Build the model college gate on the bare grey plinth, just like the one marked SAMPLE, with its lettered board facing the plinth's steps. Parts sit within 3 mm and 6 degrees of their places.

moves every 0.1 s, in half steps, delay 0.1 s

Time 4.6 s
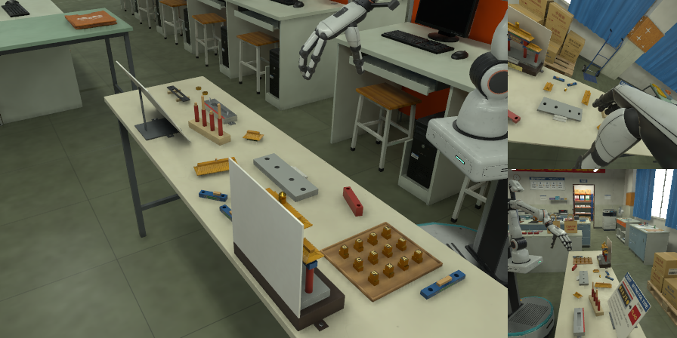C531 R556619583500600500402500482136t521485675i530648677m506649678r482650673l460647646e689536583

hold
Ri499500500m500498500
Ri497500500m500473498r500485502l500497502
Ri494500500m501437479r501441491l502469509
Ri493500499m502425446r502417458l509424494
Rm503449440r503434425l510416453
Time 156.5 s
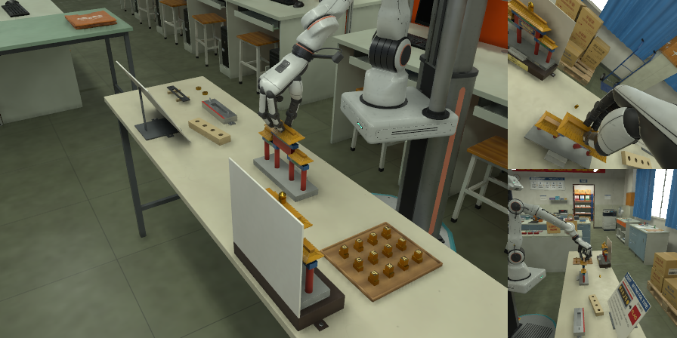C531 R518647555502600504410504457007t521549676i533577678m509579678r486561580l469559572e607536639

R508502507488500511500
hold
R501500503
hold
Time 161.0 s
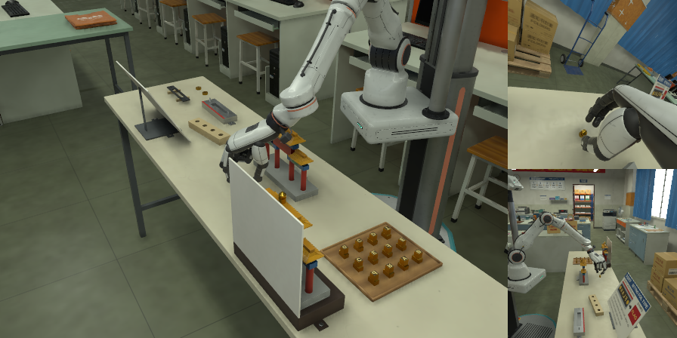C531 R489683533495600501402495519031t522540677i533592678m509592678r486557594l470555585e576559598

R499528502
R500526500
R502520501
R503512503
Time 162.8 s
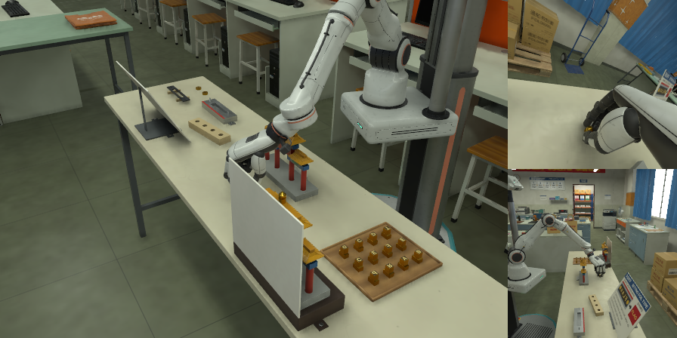C531 R489690532495600501402495519007t522550677i534578679m509579679r486557594l470555585e575562595

Rt501515495i499496497m499496497r500500496l501501496
R499494502t501513496r500500496
R499482502i499494498m500494498r500500496l501501496
R501472503i498494498r500500496
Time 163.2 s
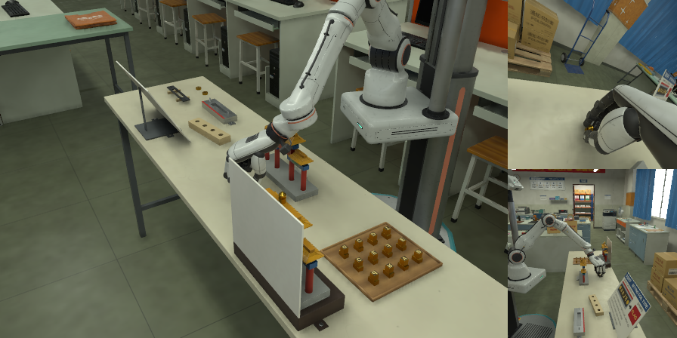C531 R489690533495600501402495519004t522553676i534578678m508579677r486557590l470556581e575562595

R501470503r500501496l501501497
R502474501m500494497r500501496l500501497
R502476501
R501484503r499501496l500501497
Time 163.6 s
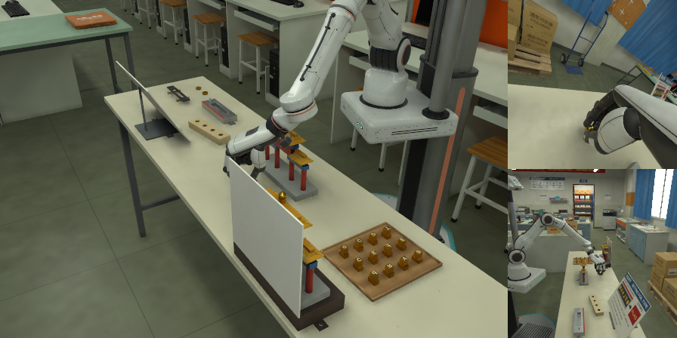C531 R489683532495600501402495519004t522553676i534578678m509579678r486558584l470558576e576559598

hold
Rr500501497l500501497
hold
Rr500502498
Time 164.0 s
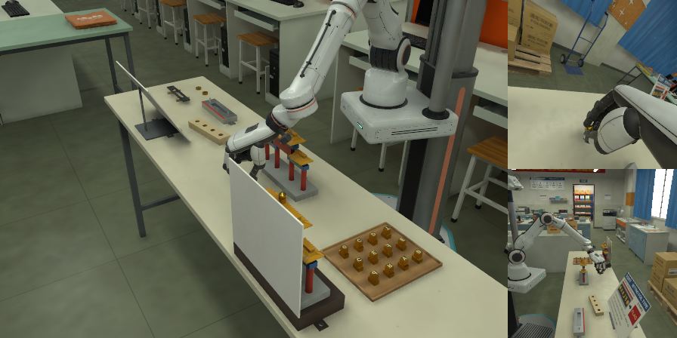C531 R489682533495600501402495519004t522553676i534578678m509579678r486559581l469559573e576559598

R502486501
R502466501
R506442506
R515424513
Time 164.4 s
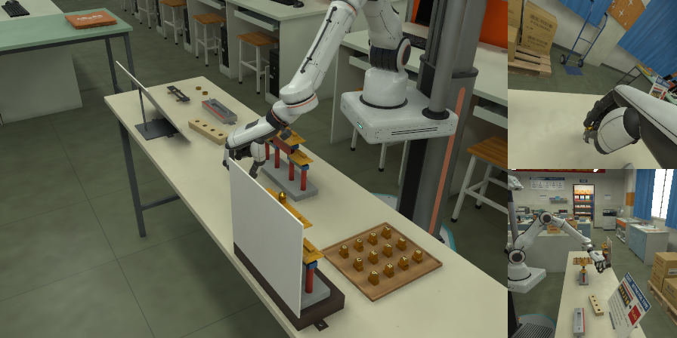C531 R489678532495600501402494519004t522553676i534578678m509579678r486560579l469559572e577558599

R527414521
R541412530500500500500
R551414538
R555418543
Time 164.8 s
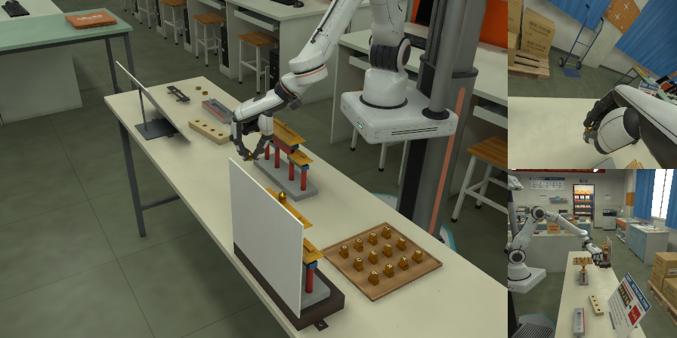C531 R496659537494600500402494519004t522553676i534578678m509579678r486560579l469559572e585549608

R558420547
R562422548501500498500
R562430548
R559444545
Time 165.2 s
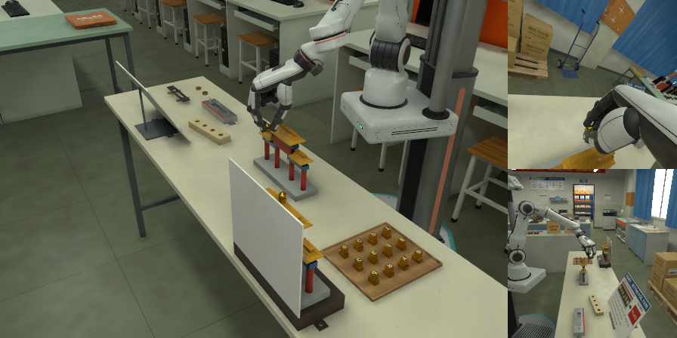C531 R509642547493600499402493519004t522553676i534578678m509579678r486560579l469559572e598540623

R554464541
R544490533501500498500
R528510524
R511520510
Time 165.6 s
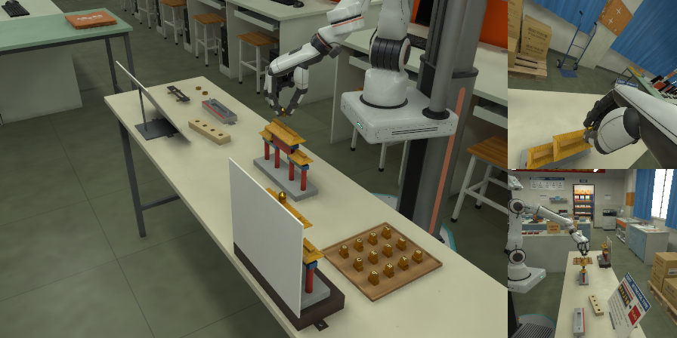C531 R519636555493600499402493519004t522553676i534578678m509579678r486560579l469559572e607536636

R503518503
hold
hold
hold
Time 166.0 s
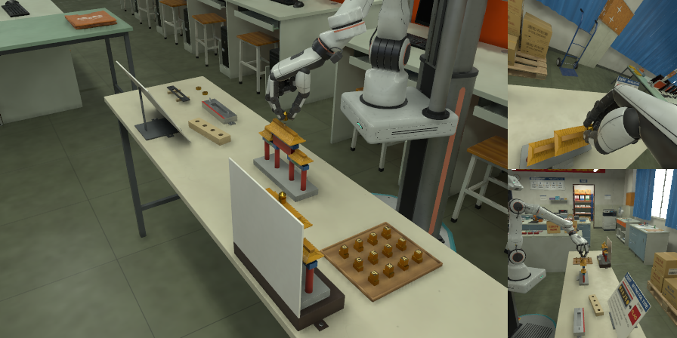C531 R520639555494600500402494519004t522553676i534578678m509579678r486560579l469559572e607536636

R499506502
R497512501
R499512502
R501508503
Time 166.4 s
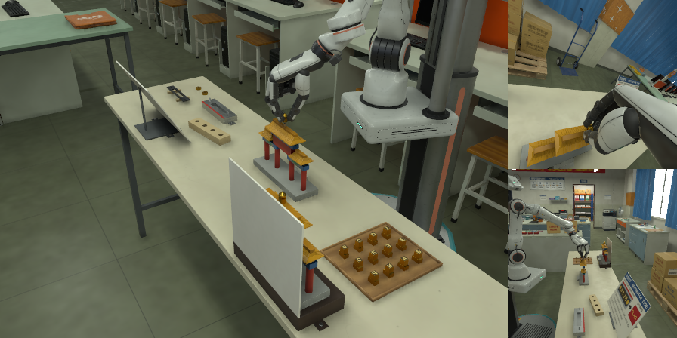C531 R520641555494600500402494519004t522553676i534578678m509579678r486560579l469559572e606536635

R501506503t500510497r499501500
R499504502
R499504502
hold
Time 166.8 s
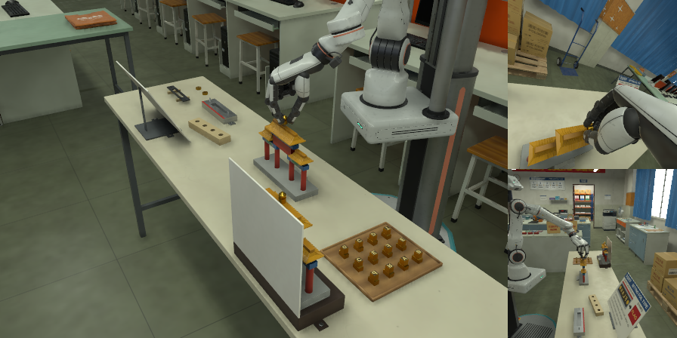C531 R520643555494600500402494519004t522553676i534578678m509579677r486561580l469559572e606537634

R501504504
hold
hold
hold
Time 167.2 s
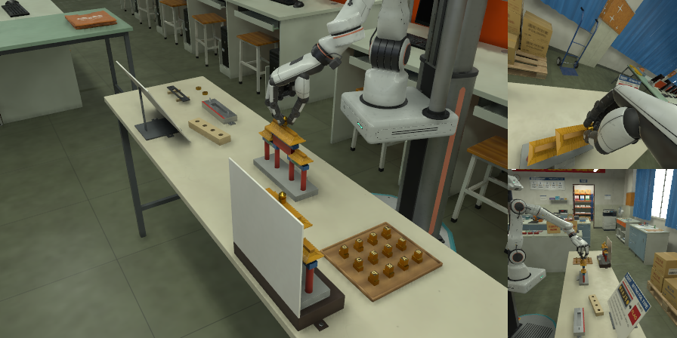C531 R520643555494600500402494519004t522553676i533578678m509578677r485561580l469559572e606537634

R501504503
R501508503
R499506502
hold
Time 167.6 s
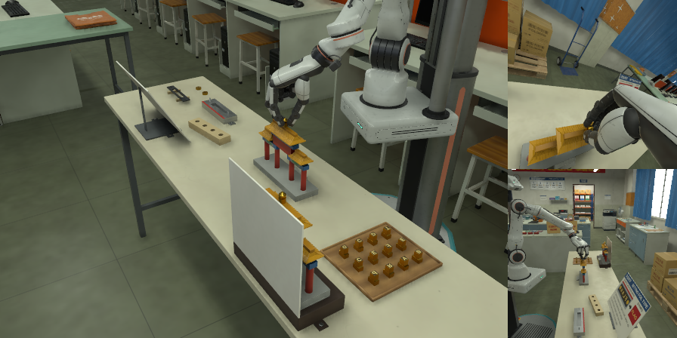C531 R520645555494600500402494519004t522553676i533578678m509578677r485561580l469559572e605537634

hold
R501498503
hold
Rt499508498i499496499m500496498
Rt500503499i500498499m500498499
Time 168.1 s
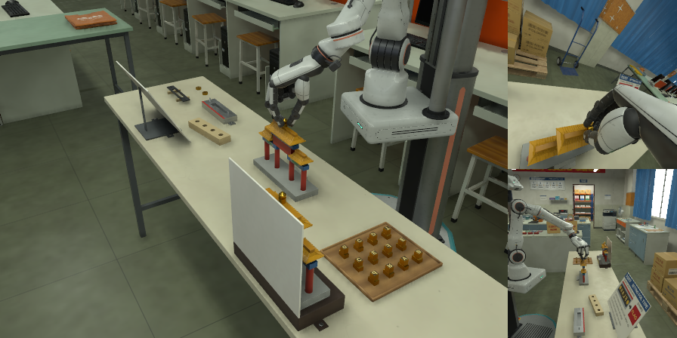C531 R520645555494600500402494519004t522553676i534578678m509579677r485561580l469559572e605537633

Rt500499500i500501500m500501500
Rt500499500m500501500
Rt500498500i500502500m500502500
Rt500498500i500502500m500502500
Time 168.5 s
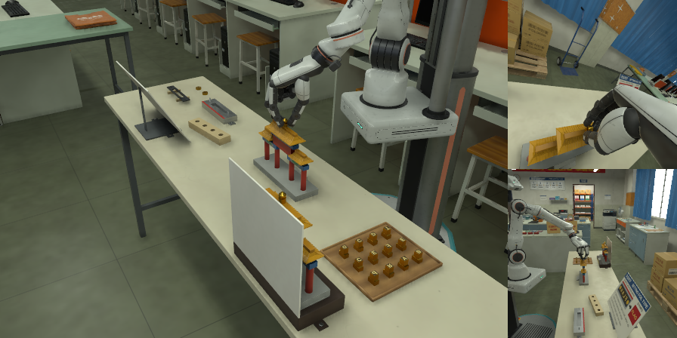C531 R520645555494600500402494519007t522551676i534579678m509580678r485561580l469559572e605537634

Rt500495500i500507500m500507500r500499502l500499502
Rt500490500i500512500m500512500r501496505
Rt500492500r500497509l500499506
Rr500499506l502496506
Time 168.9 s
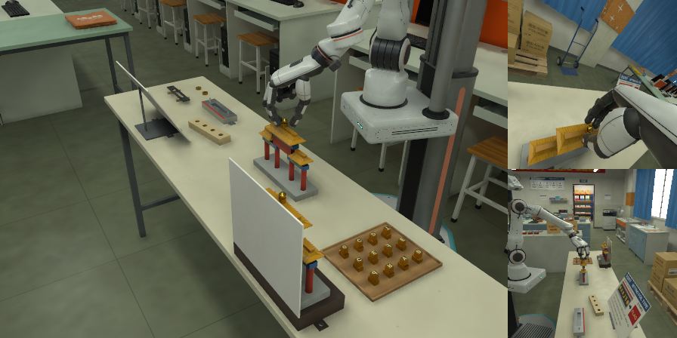C531 R520645555494600500402494519025t522543676i534589678m509590677r486558583l469558574e605537634

Rr500500503l501498507
Rr500500503l501499506
R501496503
R501480503r500500503
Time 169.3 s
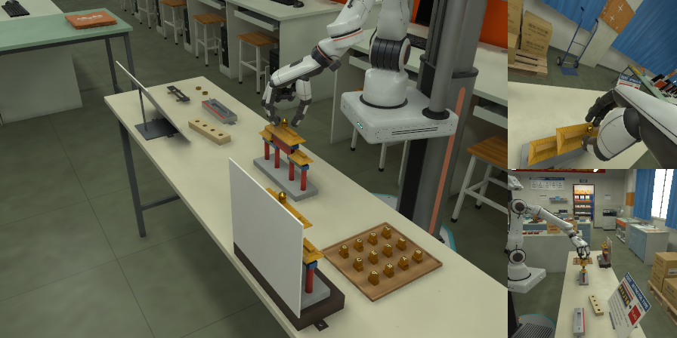C531 R520645555494600500402494519031t522541676i534592678m509593678r486557590l470555583e605537634

R501458503r500500503
R501436503
R504424506l500500501
R519422519
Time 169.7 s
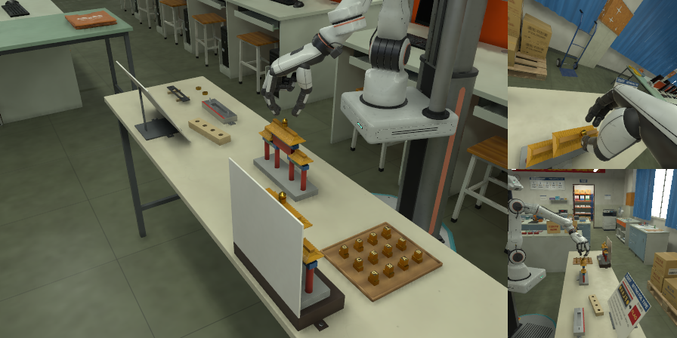C531 R520634555494600499402494519031t522540676i534592678m509593678r486557593l470556584e607536637

R537426533
R549448543
R552472547
R547488543
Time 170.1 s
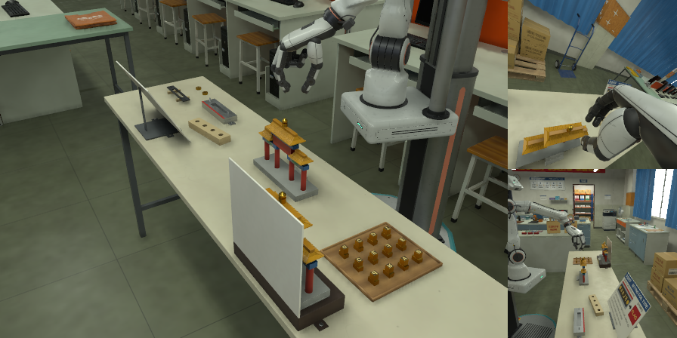C531 R528621563493600499402493519031t522540676i534592678m509593678r486557593l469555585e614535648

R539494536
R529498528
R519502519
R510502509
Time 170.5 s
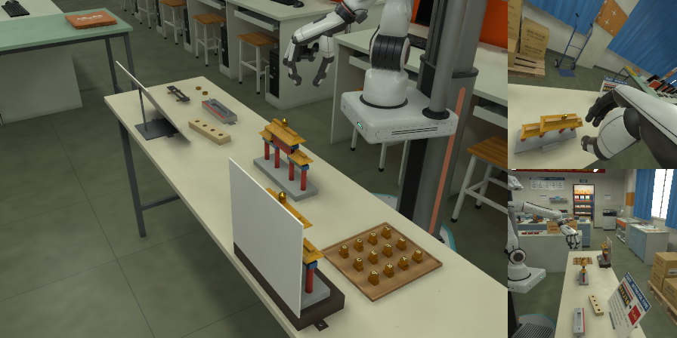C531 R536619569493600499402493519031t522540676i534592678m509593678r486557593l469555585e620537658

hold
hold
hold
hold
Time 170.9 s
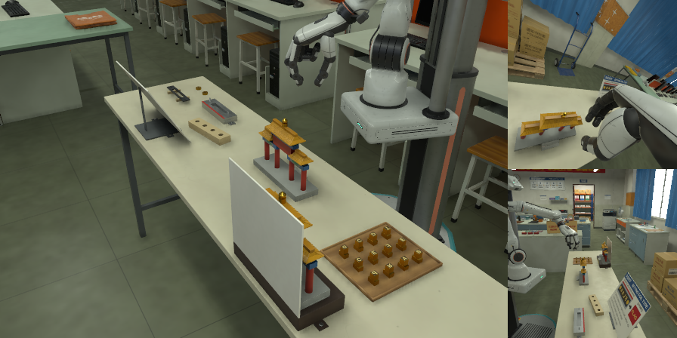C531 R537620570494600500402494519031t522540676i534592678m509593678r486557593l469555585e620537659

hold
hold
hold
R501498503
